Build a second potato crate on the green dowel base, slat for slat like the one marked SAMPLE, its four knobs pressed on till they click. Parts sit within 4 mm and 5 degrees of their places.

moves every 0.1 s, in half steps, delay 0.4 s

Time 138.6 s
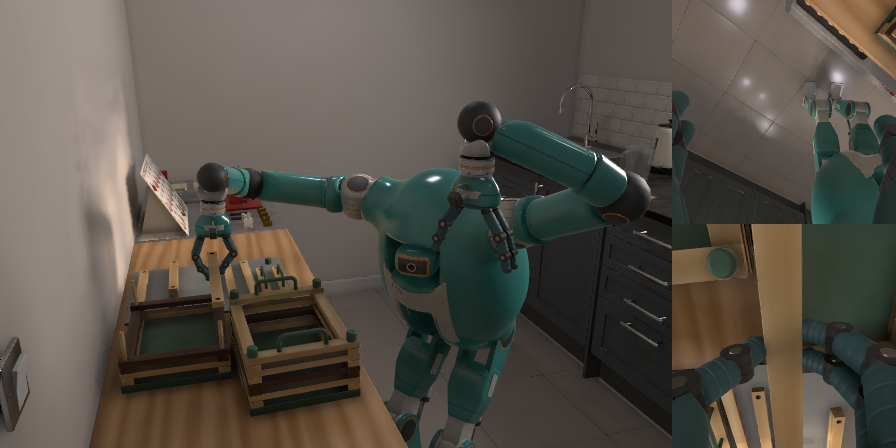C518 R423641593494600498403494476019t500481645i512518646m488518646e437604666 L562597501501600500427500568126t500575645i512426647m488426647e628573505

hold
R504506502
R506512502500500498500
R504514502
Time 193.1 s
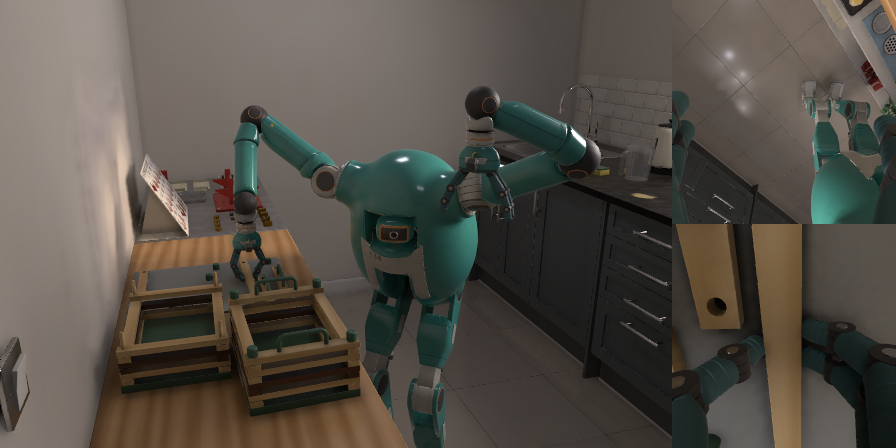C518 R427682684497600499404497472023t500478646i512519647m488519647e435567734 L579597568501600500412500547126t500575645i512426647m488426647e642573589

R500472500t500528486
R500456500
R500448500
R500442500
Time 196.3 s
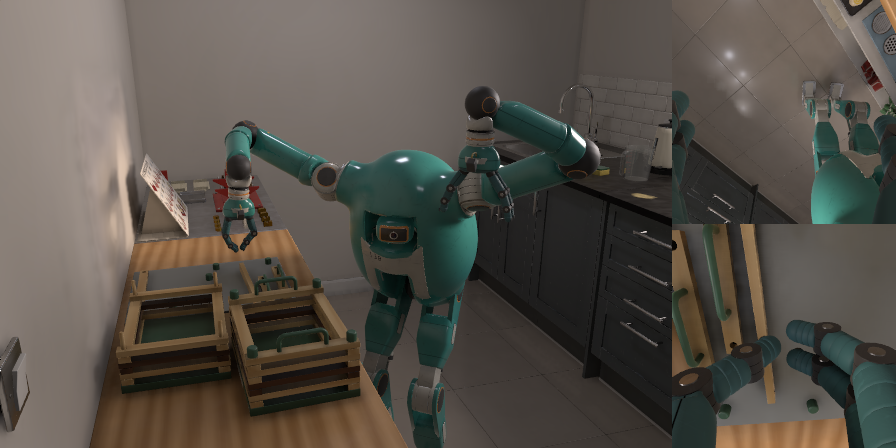C518 R427648657493600499404493472003t500489644i512510646m488509646e427579733 L579597568501600500412500547126t500575645i512426647m488426647e641573589

R505540518
R501518508
hold
hold
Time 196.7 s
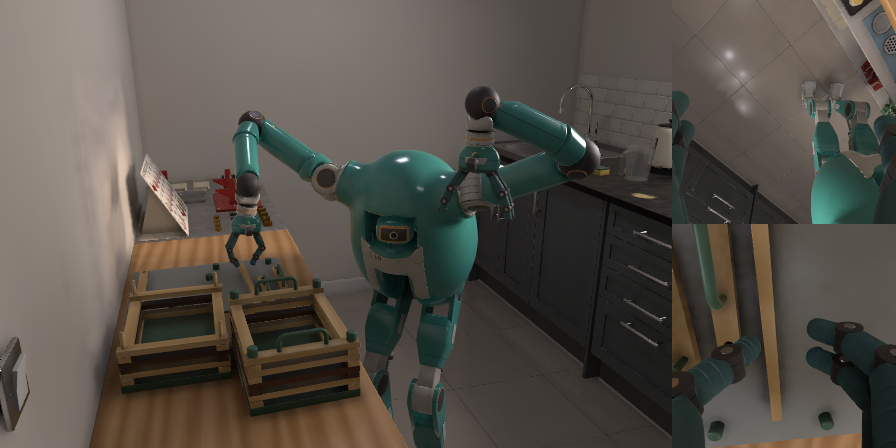C518 R429665667489599497405488470033t500474646i512524647m488524647e433572736 L579597568501600500412500547126t500575645i512426647m488426647e641573589

R500522500500502502500
R502542500498502502500
R502544500
R500532500
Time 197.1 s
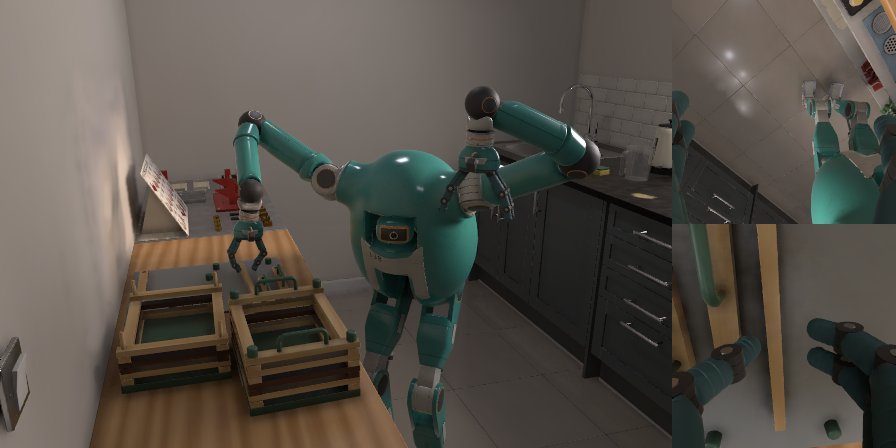C518 R429668669488599496406487469033t500474646i512524647m488525647e433571736 L579597567501600500412500547126t500575645i512426647m488426647e641573589

R494518498
R488506497
R486498497
R486494495
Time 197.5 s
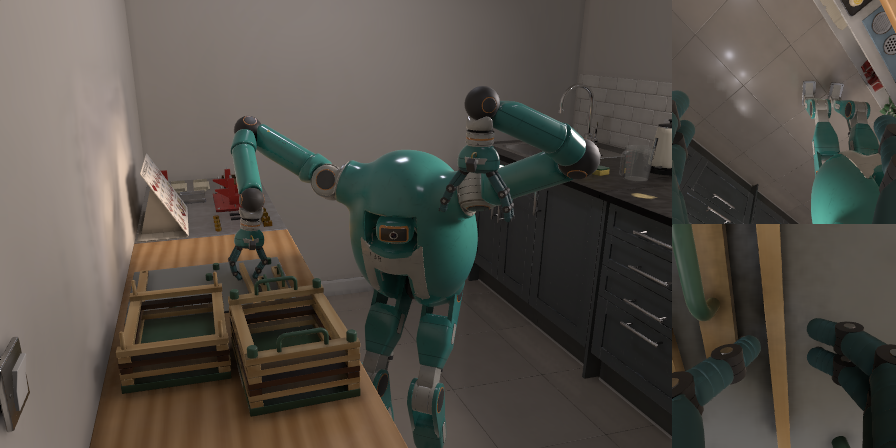C518 R429676669487599495406486470033t500474646i512524647m488525647e429575734 L579597567501600500412500547126t500575645i512426647m488426647e641573589

R484494495
R484494495
R484492495
R486488495
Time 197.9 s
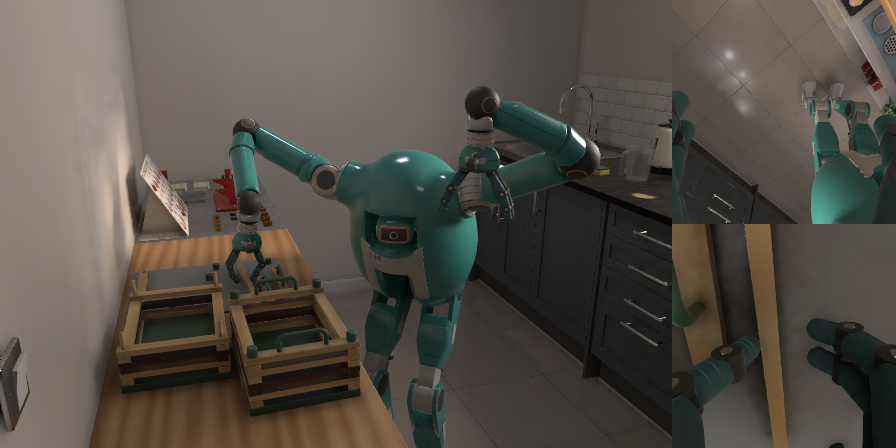C518 R427677668487599495406486470033t500474646i512524647m488525647e428577733 L579597568501600500412500547126t500575645i512426647m488426647e641573589

R490474497
R496462502500500498500
R503456512505500490500
R510458521507500483500
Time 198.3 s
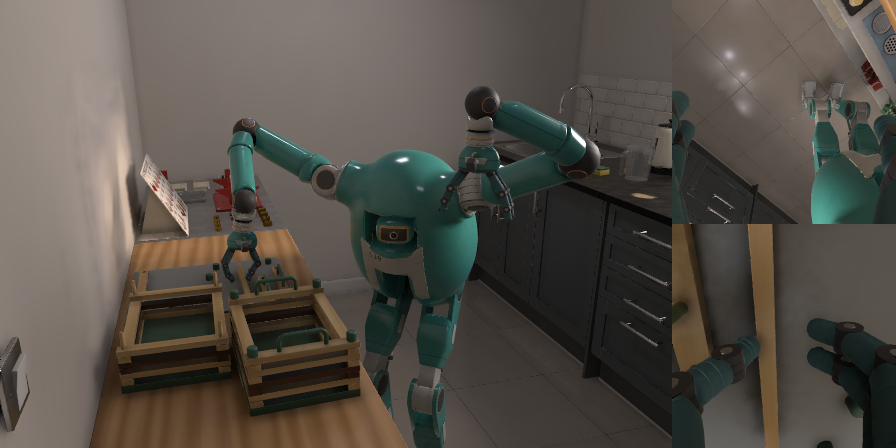C518 R424676667487599495406486470033t500474646i512524647m488525647e428577733 L579597568501600500412500547126t500575645i512426647m488426647e641573589

R509474515503500486500
R504492504500500494500
R500500500
hold
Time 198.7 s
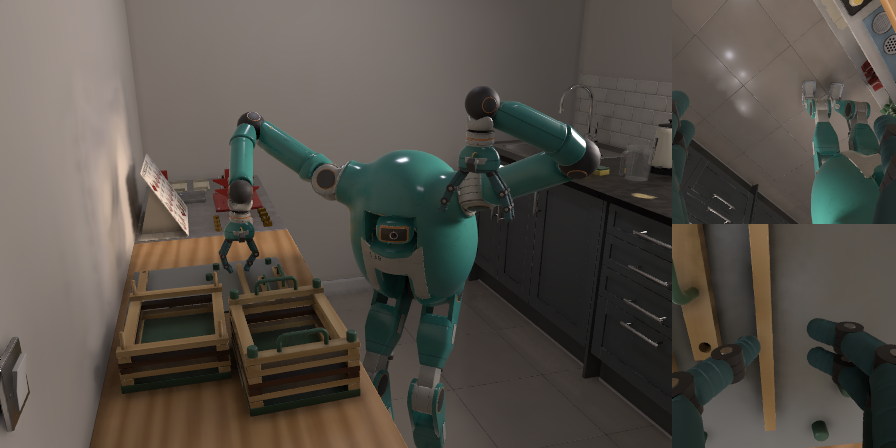C518 R424667669492600497405491470033t500474646i512524647m488525647e432572735 L579597568501600500412500547126t500575645i512426647m488426647e641573589

R502502500500500498500
R518516503505504488500
R534532505508506479500
R534540505506504480500
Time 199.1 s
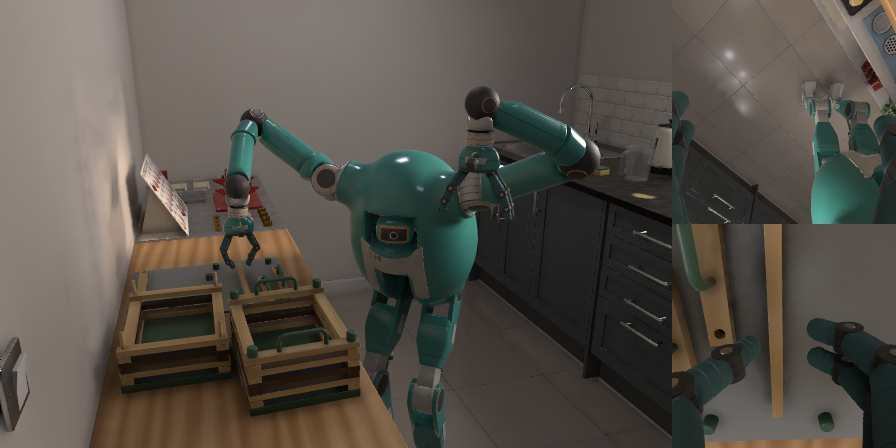C518 R425665670496600498405496470033t500474646i512524647m488525647e434570736 L579597568501600500412500547126t500575645i512426647m488426647e641573589

R524538504505504486500
R514530503503502492500
R504522500
R494512500
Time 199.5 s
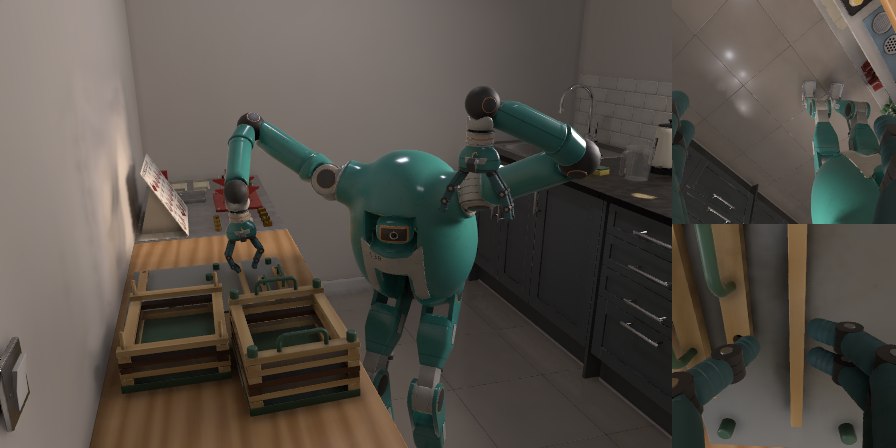C518 R430670671507600502404507472033t500474646i512524647m488525647e431573735 L579597567501600500412500547126t500575645i512426647m488426647e641573589

R488508497
R486506497i500503501
R484506497m500504502
R484504497i500506502m500505502
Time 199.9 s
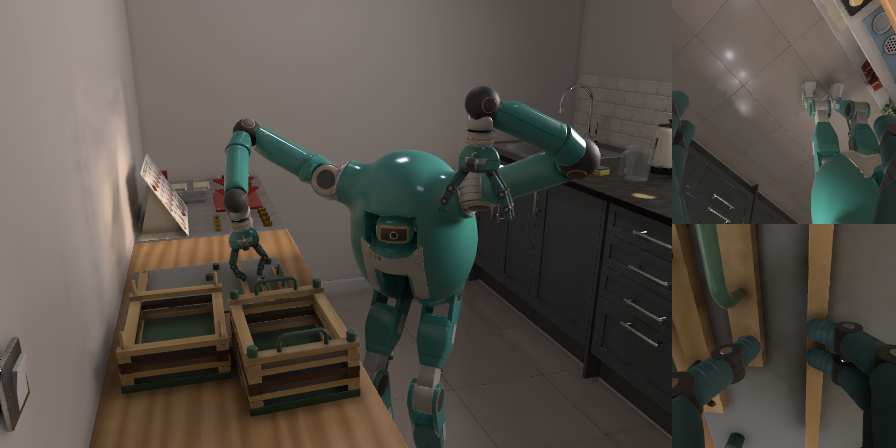C518 R432675671511599503404511473032t500474646i512523646m488523646e428578733 L579597568500600500412500547126t500575645i512426647m488426647e641573589

R484504495i500507502m500506502
R482506495i500508502m500507502
R484504495i500508502m500508502
R490494497i500508502
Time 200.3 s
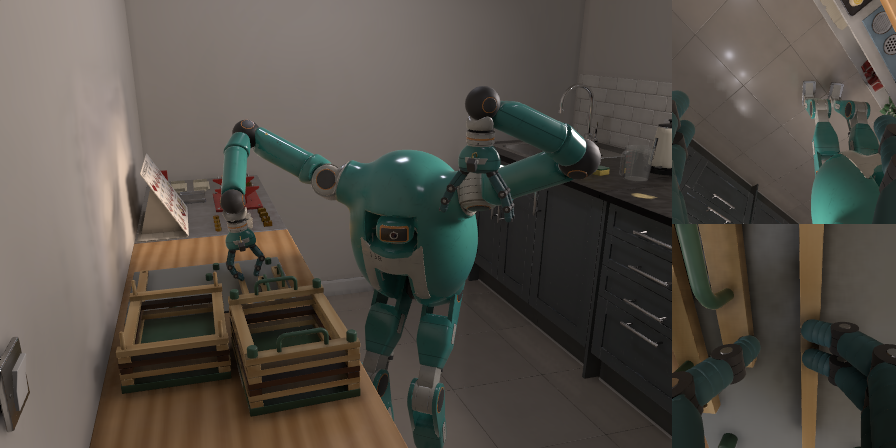C518 R429676671511599503404512473029t500474646i512520645m488520645e427579733 L579597568500600500412500547126t500575645i512426647m488426647e641573589

R496482500i500504501
R494468500500500504500i500498500m500498500
R492464501497500508500i500496499m500497499
R486466503495500518500
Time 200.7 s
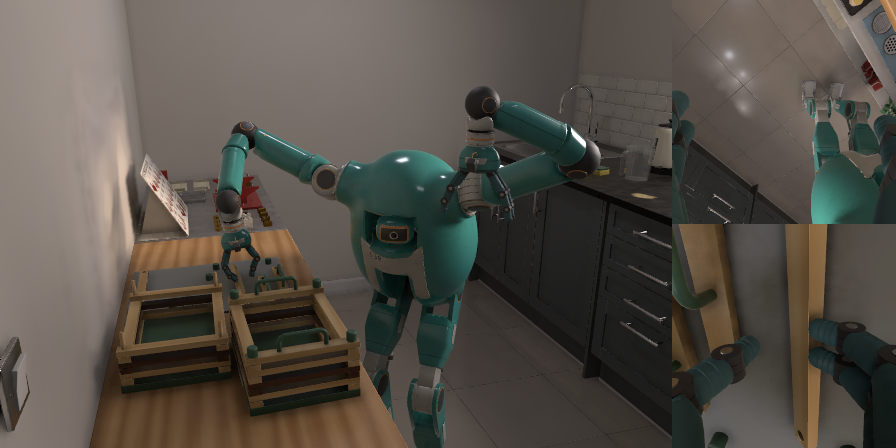C518 R426676670511599503404512474035t500474646i512527647m488527647e427580733 L579597567501600500412500547126t500575645i512426647m488426647e641573589

R484472503494500524500
R490484503497500516500m500499500
R496494502498500506500 L500500500
R498500500
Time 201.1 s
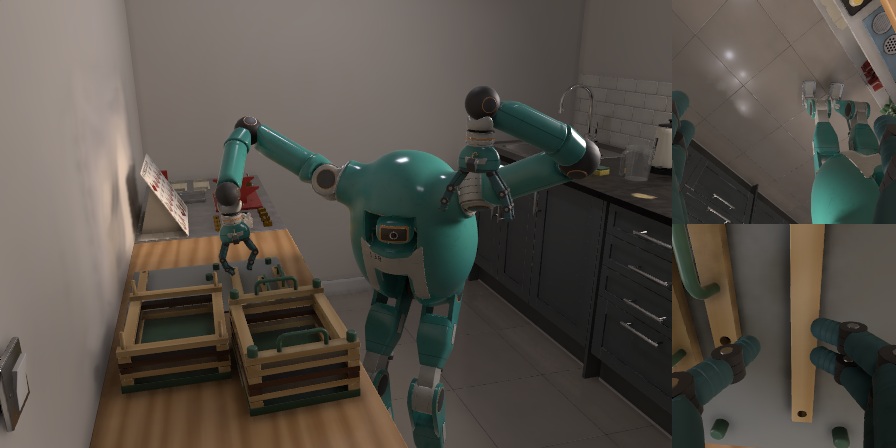C518 R424669670507600502404507473035t500474646i512526647m488526647e429576734 L579597568501600500412500547126t500575645i512426647m488426647e641573589

hold
R498506500
R496530502500502500500
R492554501
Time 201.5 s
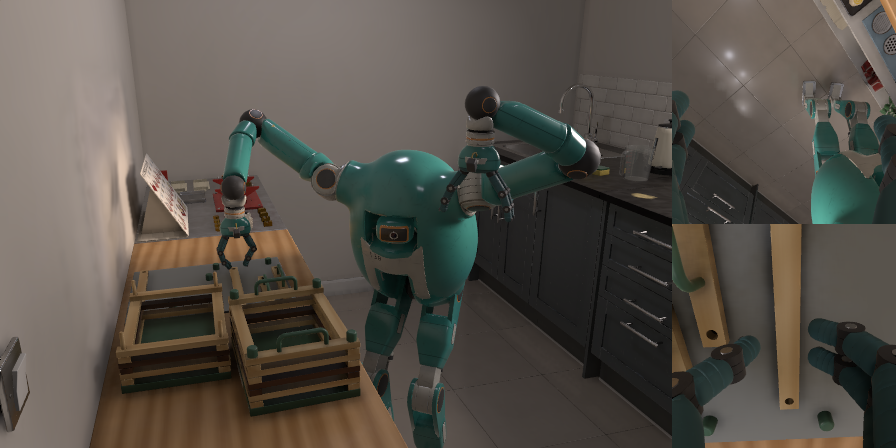C518 R422666670497600499404497473034t500474646i512525647m488525647e433571736 L579597568501600500412500547126t500575645i512426647m488426647e641573589

R492560499500502500500
R494552500
R498542502
R500530500
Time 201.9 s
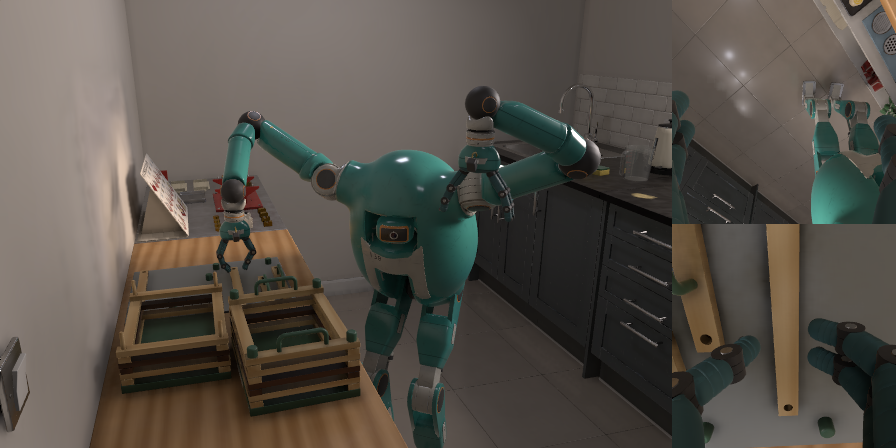C518 R421670670497600499403497474034t500474646i512525647m488525647e432572735 L579597568500600500412500547126t500575645i512426647m488426647e641573589

R502518500
R500506500
hold
hold
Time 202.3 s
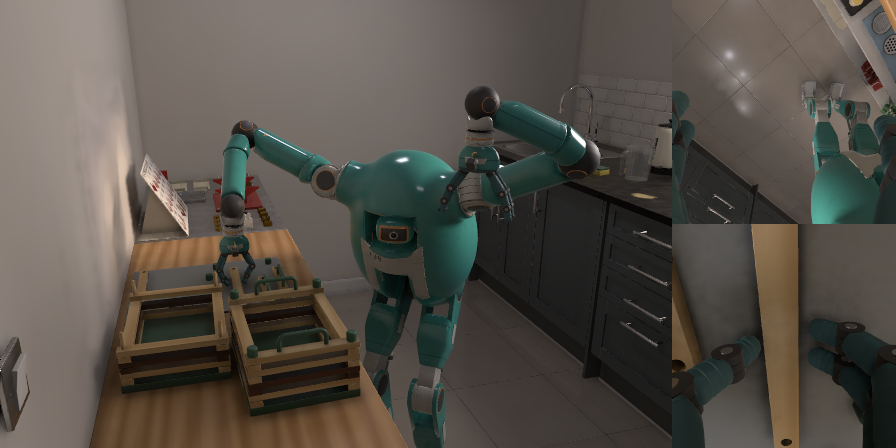C518 R420680670497600499403497475034t500474646i512525647m488525647e427579733 L579597568501600500412500547126t500575645i512426647m488426647e641573589

Rt500505500i500495500m500495500
hold
Rt500505500i500495500m500495500
Rt500505500i500495500m500495500
Rt500505500i500495500m500495500
Rt500501500i500499500m500498500
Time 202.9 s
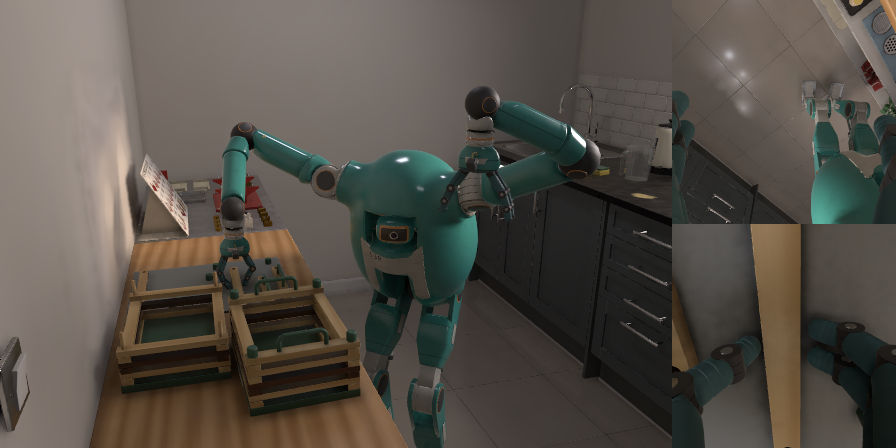C518 R421682670497600499403497475032t500475646i512524646m488524647e426580732 L579597568501600500412500547126t500575645i512426647m488426647e641573589

Rt500511496i500492497m500492497
Rt500523490i500484493m500484493
Rt500531484i500477490m500477490
hold
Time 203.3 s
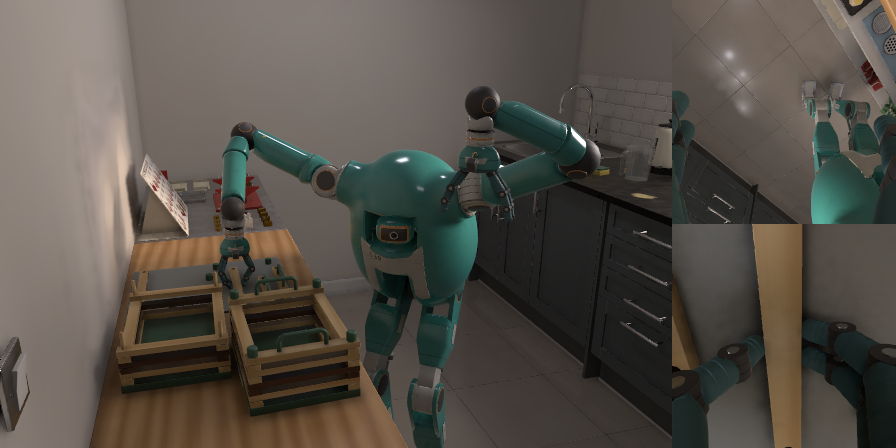C518 R421682670497600499403497475023t500479646i512519647m488519647e426580732 L579597568501600500412500547126t500575645i512426647m488426647e641573589

R500494500m500477490
R500480500
R500464500
R500452500
R500444500e523470516
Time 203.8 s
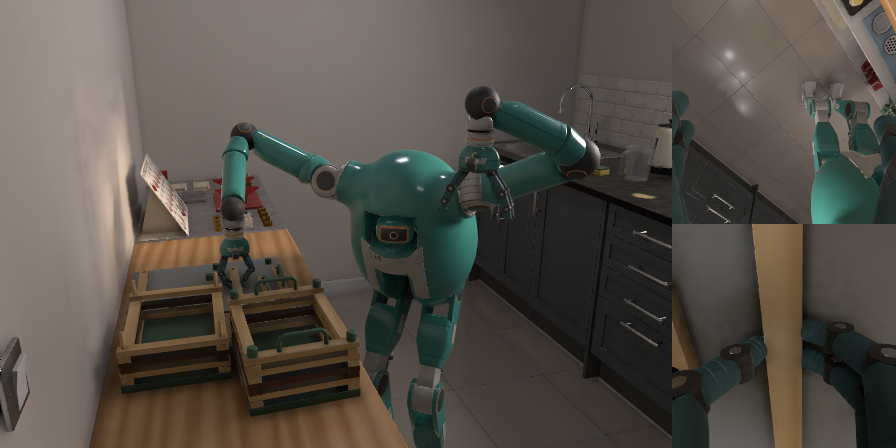C518 R420682670497600499403497475019t500481645i512518646m488518646e426580732 L579597568501600500412500547126t500575645i512426647m488426647e641573589

R500440500
R500452500
R500476500500502500500
hold
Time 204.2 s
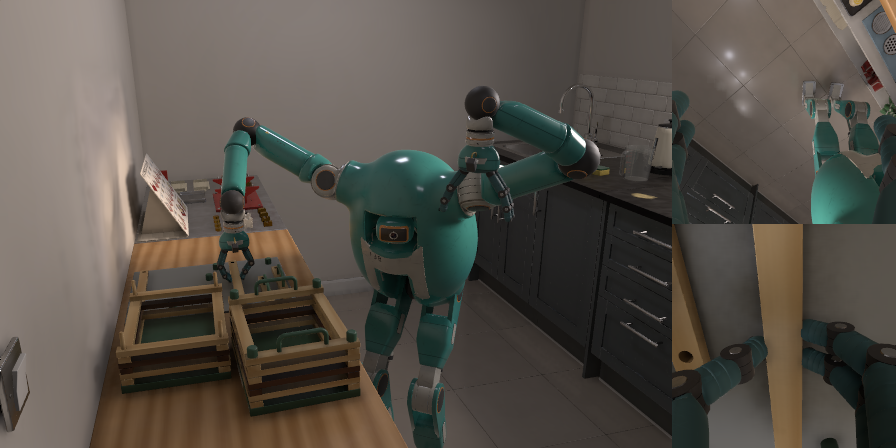C518 R421676670497600499403497475019t500481645i512518646m488518646e429576733 L579597568501600500412500547126t500575645i512426647m488426647e641573589

R500500500500500500500
hold
R500484498
R498456498
